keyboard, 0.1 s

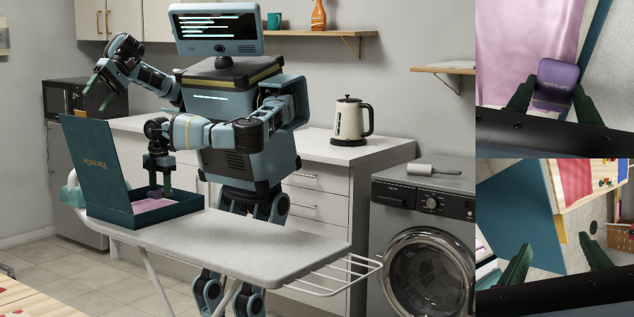R -436 238 2001, -46 71 -53, -48 -70 -53, 70. L -257 549 2085, 1 100 0, 75 -1 -66, 54. Base. Camera 1516, 0 21 98, 100 1 0

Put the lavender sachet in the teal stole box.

L> a12 f12 w10 x8
